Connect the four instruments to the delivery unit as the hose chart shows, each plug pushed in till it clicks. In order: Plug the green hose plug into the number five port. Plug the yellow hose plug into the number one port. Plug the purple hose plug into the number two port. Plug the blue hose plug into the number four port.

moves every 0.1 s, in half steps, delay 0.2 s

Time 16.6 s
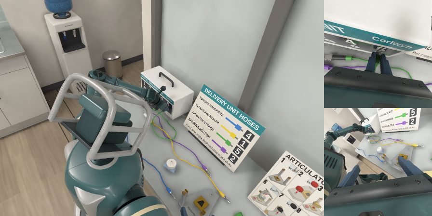C542 R535696331487541590592539496110e499732263 L511740510545582537564500423014e419666482

L507498509
L503498506506500495510
L500498504504500496500
hold
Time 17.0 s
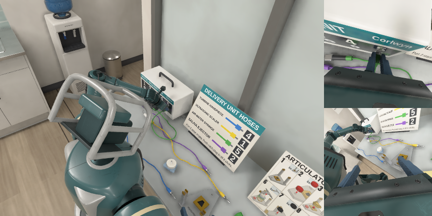C542 R536696331487541590592539495110e499732263 L511740510545581537564500423016e418666482

hold
L500496498500500500516
L493476491
L490452481
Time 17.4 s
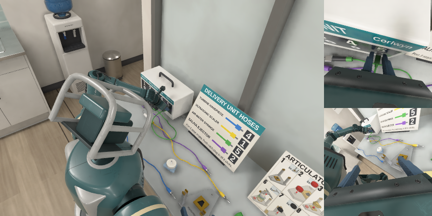C542 R536696331487541590592539495110e499732263 L511739510546580538564500423033e417667482

L492434461
L502430440
L512450435500510500500
L522472440500524500500
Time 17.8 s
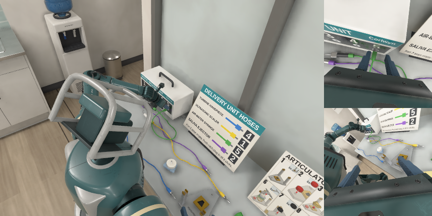C542 R536696331487541590592539495110e499732263 L510727502546580538564500423040e412666481

L530488437500532500500
L539496428500536500500
L548502415500538500500
L555504404500538500500e555484509
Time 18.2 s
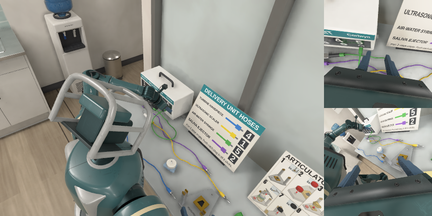C542 R536696331487541590592539495110e499732263 L515723490553580529549500413040e412665481

L558506398500538500500e563480510
L558504398500538500500e571482507
L556506398500538500500e573486505
L556508398500538500500e576488500
